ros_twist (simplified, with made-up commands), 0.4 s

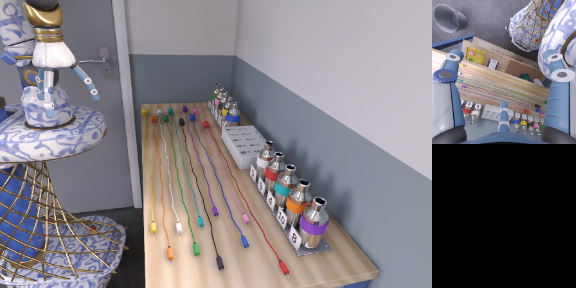R 217 -238 299, 0 0 -100, 0 100 0, 142, tips 0 -82 147, 71 41 147, -71 41 147. Base. Camera 526 -959 559, 12 87 -47, 99 -11 6

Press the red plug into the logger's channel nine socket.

twist: {linear: {x: 0.000, y: -0.001, z: 0.000}, angular: {x: 0.00, y: 0.00, z: 0.00}}
gripper: {position: 0.142}
thumb: {thumb_x: 0.000, thumb_y: 0.000, thumb_z: 0.000}
index: {index_x: 0.000, index_y: 0.000, index_z: 0.000}
middle: {middle_x: 0.000, middle_y: 0.000, middle_z: 0.000}
cmd_vel: {linear: {x: 0.106, y: -0.173}, angular: {z: 0.199}}
